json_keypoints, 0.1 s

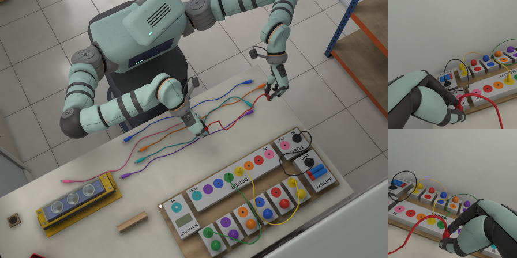R 577 -7 1039, 7 43 -90, 98 -17 0, 2, tips 12 29 105, 13 49 105, 5 37 56. L 581 232 1040, 9 -43 -90, -98 -20 0, 2, tips 10 -27 106, 13 -47 106, 6 -37 55. Base. Camera 982 -268 2180, -34 19 -92, 50 86 -1
{"right": {"points": [568.2, -57.9, 1147.1, 566.5, -5.0, 1038.9, 587.8, -8.8, 1038.8], "thumb": [11.5, 28.7, 104.8], "index": [13.2, 49.0, 105.2], "middle": [5.3, 36.8, 55.5]}, "left": {"points": [570.7, 283.4, 1147.7, 570.5, 229.5, 1039.9, 591.9, 233.9, 1039.9], "thumb": [10.4, -27.5, 105.7], "index": [13.4, -46.6, 106.3], "middle": [5.6, -37.3, 55.0]}, "base": [0.0, 0.0, 0.000]}

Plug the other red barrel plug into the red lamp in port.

{"right": {"points": [595.1, -68.7, 1138.5, 595.1, -11.9, 1032.3, 614.8, -15.4, 1032.3], "thumb": [12.2, 34.7, 103.3], "index": [13.9, 42.8, 103.5], "middle": [5.2, 36.9, 54.9]}, "left": {"points": [601.5, 271.6, 1139.8, 604.9, 216.0, 1033.0, 624.3, 220.7, 1033.1], "thumb": [13.2, -39.9, 102.3], "index": [15.0, -37.0, 103.4], "middle": [5.6, -37.3, 55.1]}, "base": [0.1, 0.0, 0.000]}
